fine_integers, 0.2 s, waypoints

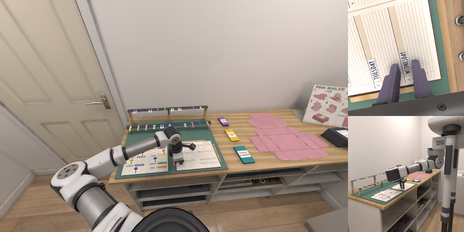R 611 -69 870, 1 -22 -98, -100 -2 0, 19. Base. Camera 256 -6 1485, 78 -5 -63, -7 -100 0
61101,-6930,86999,21310,-20837,2342,1875,0,0,0

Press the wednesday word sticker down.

61100,-6934,87724,21312,-20839,2337,1875,-6,-23,0
